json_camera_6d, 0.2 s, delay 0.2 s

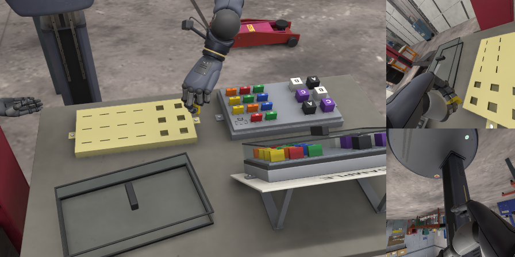R -604 -91 1485, 95 -31 3, 1 14 99, 96, tips 15 -12 123, 21 106 124, 4 106 125, -13 107 122, -28 104 102. L 3 -62 1035, -3 73 69, 56 -56 61, 4, tips 15 -37 124, 23 -56 125, 6 -56 125, -10 -43 56, -22 -42 51. Base. Camera 1666, 0 -71 -70
{"right": {"position": [-0.604, -0.091, 1.485], "rotation": [0.308, 0.942, -0.136, 0.013, 0.139, 0.990], "gripper": 0.096, "thumb": [0.015, -0.012, 0.123], "index": [0.021, 0.106, 0.124], "middle": [0.004, 0.106, 0.125], "ring": [-0.013, 0.107, 0.122], "little": [-0.028, 0.104, 0.102]}, "left": {"position": [0.003, -0.062, 1.035], "rotation": [-0.828, -0.404, 0.388, 0.560, -0.557, 0.613], "gripper": 0.004, "thumb": [0.015, -0.037, 0.124], "index": [0.023, -0.056, 0.125], "middle": [0.006, -0.056, 0.125], "ring": [-0.010, -0.043, 0.056], "little": [-0.022, -0.042, 0.051]}, "base": [0.000, 0.000, 0.000]}

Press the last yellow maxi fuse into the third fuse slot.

{"right": {"position": [-0.604, -0.091, 1.485], "rotation": [0.308, 0.942, -0.136, 0.013, 0.138, 0.990], "gripper": 0.096, "thumb": [0.015, -0.012, 0.123], "index": [0.021, 0.106, 0.124], "middle": [0.004, 0.106, 0.125], "ring": [-0.013, 0.107, 0.122], "little": [-0.028, 0.104, 0.102]}, "left": {"position": [0.082, -0.068, 1.045], "rotation": [-1.000, 0.003, -0.021, -0.017, -0.677, 0.736], "gripper": 0.000, "thumb": [0.018, -0.058, 0.114], "index": [0.021, -0.044, 0.120], "middle": [0.005, -0.046, 0.120], "ring": [-0.010, -0.043, 0.056], "little": [-0.021, -0.041, 0.051]}, "base": [0.000, 0.000, 0.000]}
